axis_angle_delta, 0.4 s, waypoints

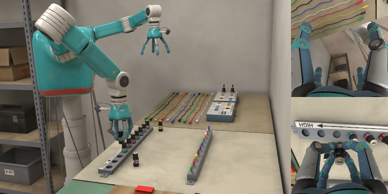R 221 -482 90, -1 0 -100, 93 36 -1, 17, tips 0 -15 122, 16 0 121, 0 15 122, -15 0 122. L 458 108 342, 0 0 -100, 0 -100 0, 126, tips 0 73 123, 73 0 123, 0 -73 123, -73 0 123. Base. Camera 185 -1582 498, 12 97 -23, 99 -13 -5

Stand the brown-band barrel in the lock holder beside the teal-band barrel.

right position: -1.1 -0.5 -3.2; rotation: 0.00 0.02 -1.00 2.0; gripper: 0.2; thumb: 0.0 1.1 -0.6; index: -1.6 0.0 -0.9; middle: 0.0 -1.8 -1.0; ring: 1.6 0.0 -0.9
left position: 0.1 0.0 0.0
base: 0.0 0.0 0.0
